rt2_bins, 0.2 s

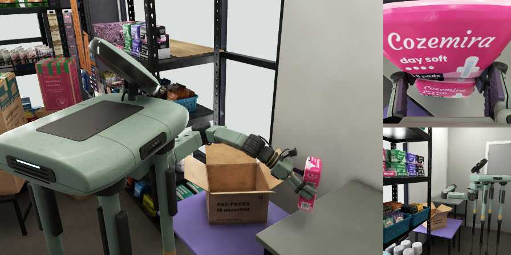R 411 -552 993, 7 -86 -50, -100 -8 0, 79. Base. Camera -613 -627 1641, 81 43 -40, 46 -89 -2

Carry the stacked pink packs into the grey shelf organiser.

0 128 162 145 127 128 119 72 128 128 128
